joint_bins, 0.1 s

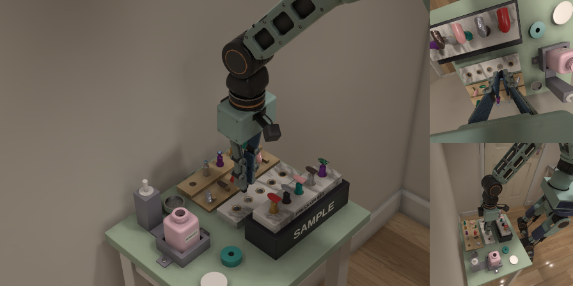R joints -35 47 -8 92 9 39 7, 515 266 77, 4 1 -100, -28 96 0, 11. Torso joints 401. Base. Camera -366 782 990, 69 -36 -63, -49 -87 -4

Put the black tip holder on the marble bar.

128 128 128 131 128 125 128 1 128 128 128 128
